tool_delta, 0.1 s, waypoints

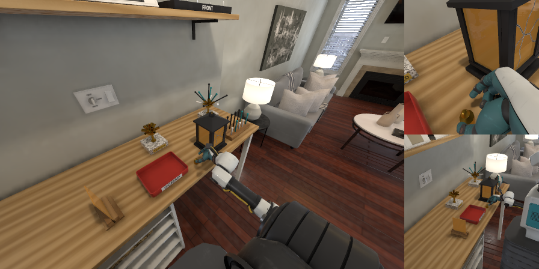R -17 569 514, -72 67 17, 23 0 97, 28, tips 15 17 124, 15 77 126, 6 43 73, -10 40 63, -22 39 57. Base. Head -37 38. Camera 625, 0 62 78, 100 0 0

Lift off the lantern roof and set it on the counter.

R549488465508490492501t500500500i500500500m500500500r500500502l500500501 B500500500 E501500
